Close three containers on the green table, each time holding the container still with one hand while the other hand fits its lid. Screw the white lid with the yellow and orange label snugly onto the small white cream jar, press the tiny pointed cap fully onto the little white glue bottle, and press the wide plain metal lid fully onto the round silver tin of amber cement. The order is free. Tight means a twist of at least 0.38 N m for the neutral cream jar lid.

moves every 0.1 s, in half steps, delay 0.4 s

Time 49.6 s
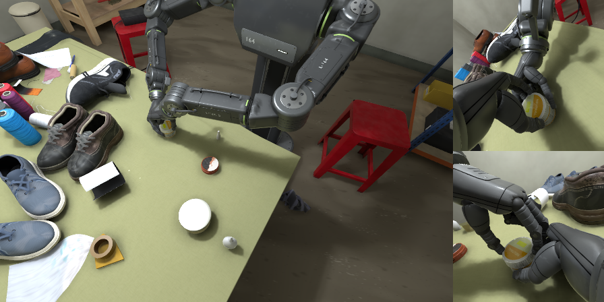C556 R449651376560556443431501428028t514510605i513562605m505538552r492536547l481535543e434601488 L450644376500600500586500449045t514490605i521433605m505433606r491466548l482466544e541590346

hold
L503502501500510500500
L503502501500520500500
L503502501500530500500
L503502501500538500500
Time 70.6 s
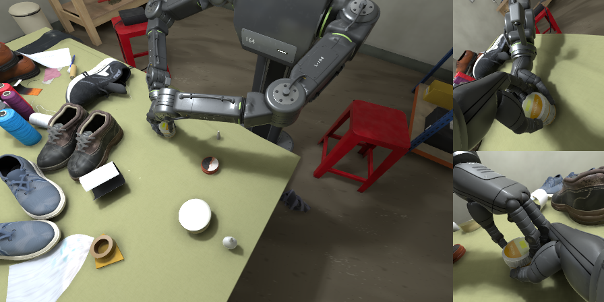C556 R448651376559556442430500429028t518509605i512561605m505538553r492536547l481535543e435602488 L450644376500600500569500427044t511489604i521432605m504433605r492464547l482465543e537590350

Lt500501500m500499500
Lt499501500i500499500m500498500
Lt498501500i500498500m500498500
Lt498503500i500497500m500497500
Lt499509500i500491500m501491500r500500502l500502502
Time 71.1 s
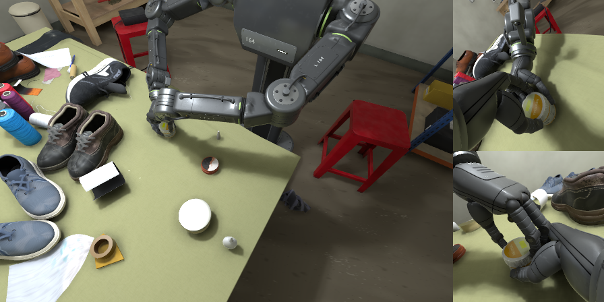C556 R448651376559556442430500429028t518509605i512561605m505538553r492536547l481535543e435601488 L450644376500600500568500427046t512490604i521431605m504432605r492464547l482465543e537590350

Lt500509500i500491500m501487500r500502505l500501505
Lt501505500i499495500m502487499r500501503l500501503
Li499500500m502488499r500502505l500500502
L501494502500486500500m502489499r500500503l500500501
L501484502500464500500m501490499e513478479
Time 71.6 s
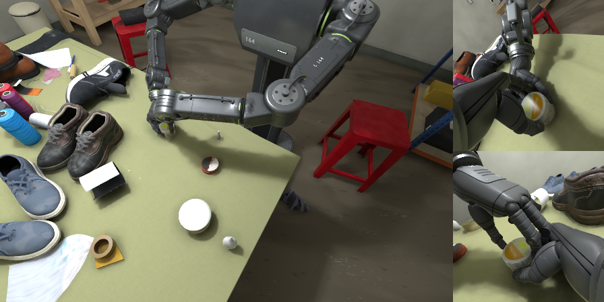C556 R448651376560556443431500428028t514510605i513562605m505538552r492536547l481535543e434601488 L450644376500600500567500426055t511495604i521426605m504428605r492464547l482466543e537591350

L501484502498442501500r500500502l500500501
L501494502500430500500m500492499l500500501
L501502502501438502500l500500501
L500504500502458503500t500499500m497494500r500501501l501500502
Lm496494500
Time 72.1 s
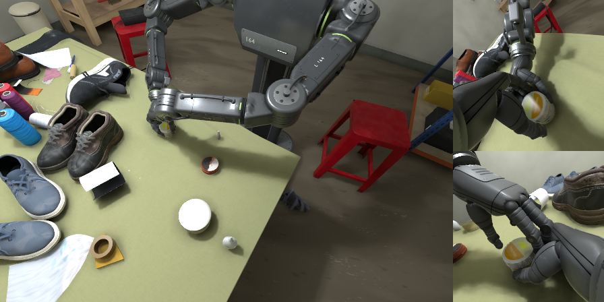C556 R448651376560556443431500428028t514510605i513562605m505538552r492536547l481535543e434600488 L450644376500600500571500430067t512500604i520422605m506420605r492465553l482467547e538590349

Lm495494500
Lm495495499
Li500498500m494495499
Lm494495499
Lm494495499
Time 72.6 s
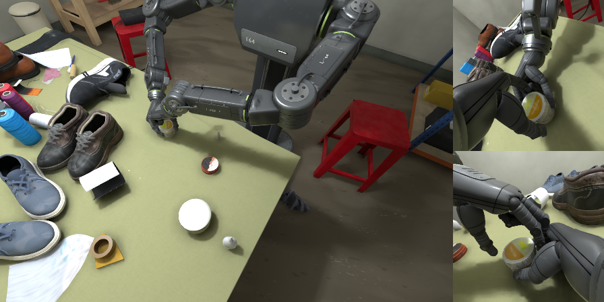C556 R448651377561556443431501427028t513510605i513562605m505538553r492536547l481535543e433599487 L450644376500600500591500458066t512500604i520423606m510418605r492466555l482467549e541586345

Lt500497500i500500499m494499500
Lt500492500i500506500m497507500
Lt500488500i500511500m497512500
Lt500488500i500512500m498512500
Lt500489500i500511500m499512500
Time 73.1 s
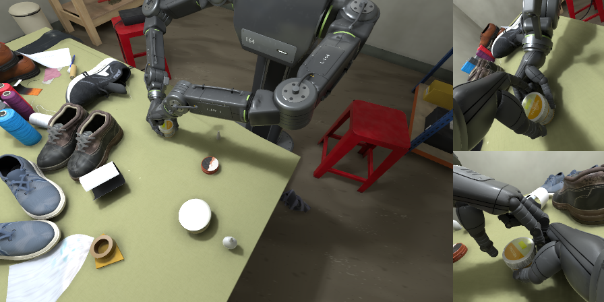C556 R448651377561556444431501427028t513510605i513562605m505538553r492536547l481535543e433599487 L450644376499600500591501458066t512499604i520423606m508419605r492467556l482467550e541586344

Lt501500500i499500500m499503500
Lt501488499i499504499m499504499r500500499
Lt502474495i498510498m499509497r500500498l500500498
Lt502465491i498516497m499514496r500500497
L502500499500510500500
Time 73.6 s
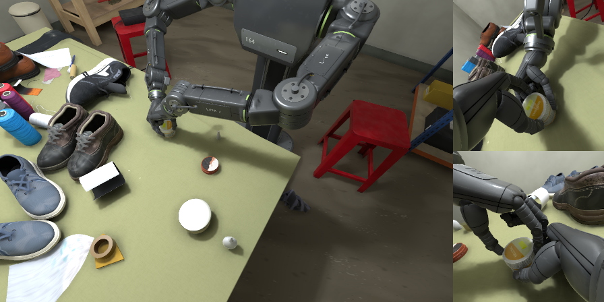C556 R449651376560556443431501427028t513510605i513562605m505538553r492536547l481535543e433600487 L450644376499600500591501459047t512491605i521432606m506431606r492467556l482467550e541586345

L500502500500524500500t502465490i498518497m499516496r500500498l500500498
L500504500500542500500r500500498
L501504502500556500500m500516496r500500498l501500498
L503502501500558500500
L502502503500554500500t497466490i499519497r500500498l500499498
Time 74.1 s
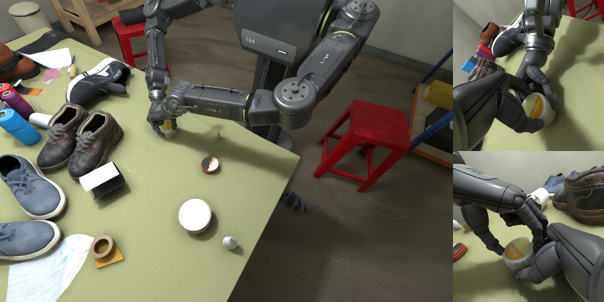C556 R449651376560556443431501428028t513510605i513562605m505538553r492536547l481535543e434600487 L450644376500600500591501459045t513490604i520432605m505432605r492467553l482467548e541586345

L504502502500538500500
Lt493466490r500500498l500500498
Lt492466490r500499498l500499498
Lt491466490
hold
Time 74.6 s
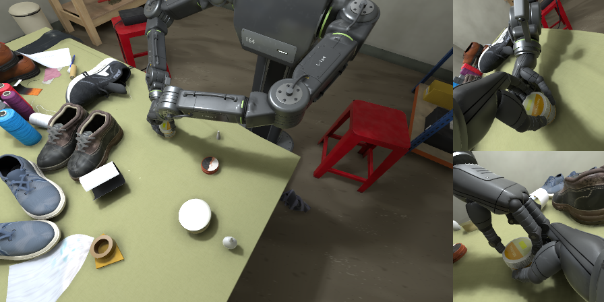C556 R449651376560556443430500428028t515510605i512562605m505538553r492536547l481535543e434601488 L450644376500600500574500433044t519489605i519431605m504433605r492467550l483466545e538589348

Lt489466490m502514496r499499499
hold
Lt489466489
hold
Lt489466489i501520497r500499500
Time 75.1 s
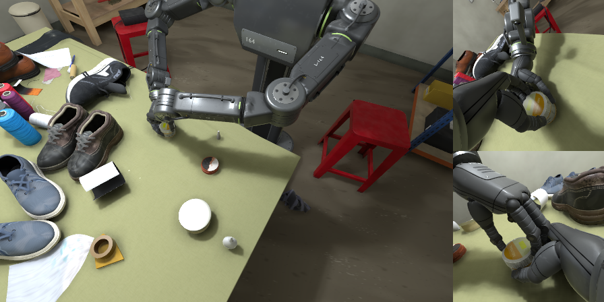C556 R449652376559556442430500429028t516510605i512562605m505538553r492536547l481535543e435601488 L450644376500600500568500427044t518489605i518431605m504433605r492466548l482465543e537590350

hold
hold
Lt490466489i500519497
L505502504
hold
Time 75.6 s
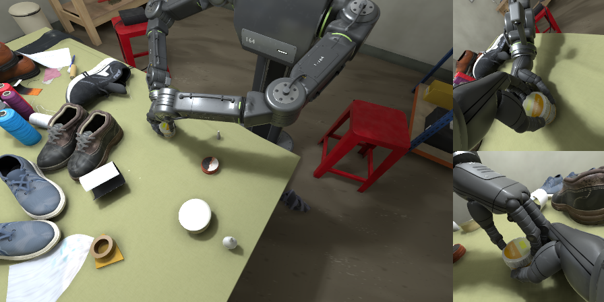C556 R448652376559556442430500429028t517510605i512562605m505538553r492536547l481535543e435602488 L450644376500600500568500427045t516489604i518431605m504433605r491465547l482465543e537590350

hold
hold
Lt495467490m501516496
hold
hold
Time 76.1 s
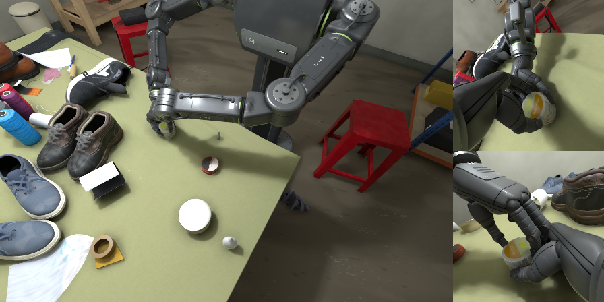C556 R448651376559556442430500429028t518509605i512561605m505538553r492536547l481535543e435602488 L450644376500600500569500427045t511489604i520431605m505432605r492465547l482465543e537590350

hold
hold
L505502504500514500500
L505502504500522500500
L505504504500530500500t496467491
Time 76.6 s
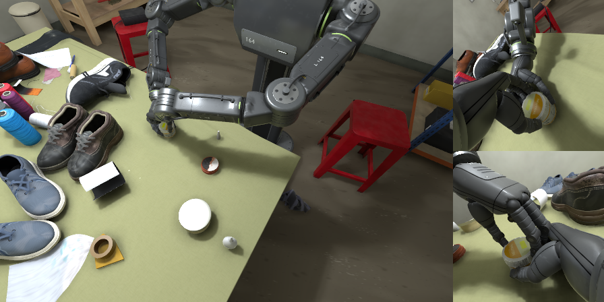C556 R448651376559556442430500429028t518509605i512561605m505538553r492536547l481535543e435602488 L450644376500600500569500427044t510489604i520431605m505432605r492464547l482465543e537590350

L505502504500532500500
hold
hold
L505502504500510500500
Lt496466490
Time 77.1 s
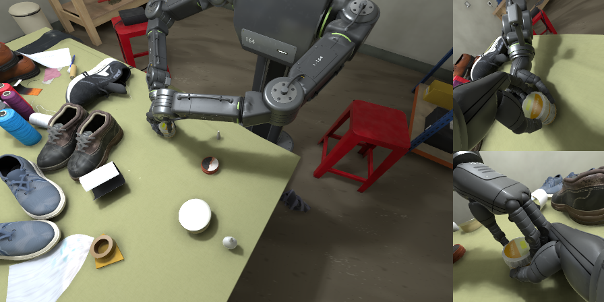C556 R448651376558556442429500429028t519509605i512561605m505538553r492536547l481535543e435602488 L450644376500600500564500423044t510489604i521431605m505432605r492464547l482465543e536590351

hold
hold
hold
hold
hold
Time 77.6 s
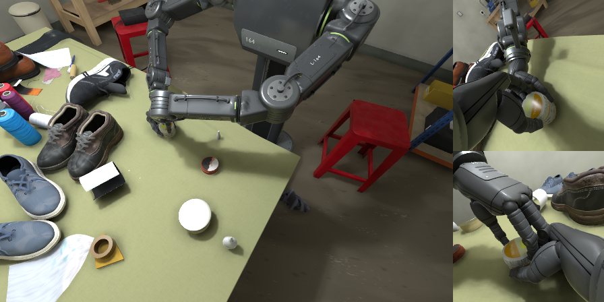C556 R448652376558556442429500429028t519509605i512561605m505538553r492536547l481535543e435602488 L450644376500600500557500418045t512489604i521432605m504433605r492464547l482465543e534590353

hold
hold
L506502503503490501500
L506500503503476501500e517494481
L506500503503464501500
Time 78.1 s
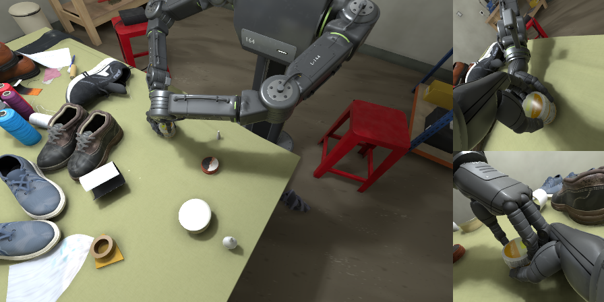C556 R448652376558556442429500429028t519509605i512561605m505538553r492536547l481535543e435602488 L450644376500600500556500417044t512489604i521432605m504433605r492464547l482465543e534590353

L505498504500462500500
L505498504500470500500
hold
hold
Lt502467491i496517497
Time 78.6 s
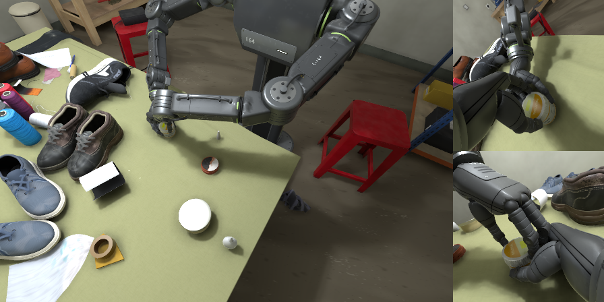C556 R448651376559556442430500429028t519509605i512561605m505538553r492536547l481535543e435601488 L450644376500600500565500424044t510489604i522432606m504432605r492464547l482465543e536589350

hold
Lt504467491
hold
Lt505467491
Li497518497
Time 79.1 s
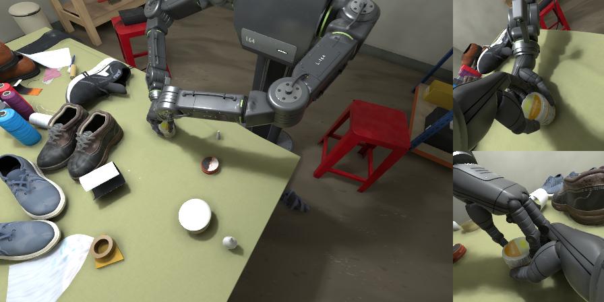C556 R448651376559556442430500428028t519510605i512561605m505538553r492536547l481535543e434601488 L450644376500600500575500434044t506489604i522433606m505432605r492464547l482465543e538588348

hold
Lt505466490i496518496
hold
hold
Lt506464489i498520496m500519495
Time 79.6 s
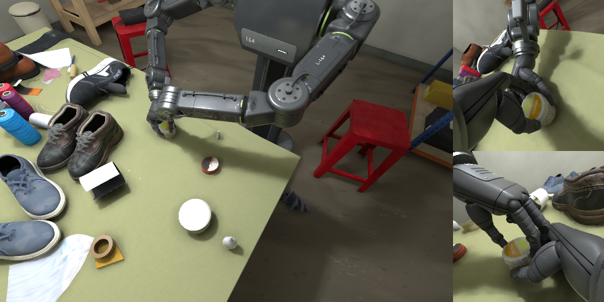C556 R448651376560556443430500428028t518510605i512561605m505538553r492536547l481535543e434600488 L450644376500600500575500434044t508489604i521433606m505432605r492464547l482465543e538588348

Rt500537489i506467487 Lt505464490i499520496r500499500
Rt498528495i504476494m500500502r500499501l501499502 Lt504474495i499513498m500512497r500500501l500500501
Rt496506500i501501501m500500505r500497503 L503496501t502493500i499500500m500499500r500501503l501502505
Rt496490500i501518500m500499509r500498507l501497505 Lt501507500i499491500m500490500r500501505l500502504
R503498501t497487499i500521499l501498506 Lt500509500i499490500m501489501r500501504l501502506
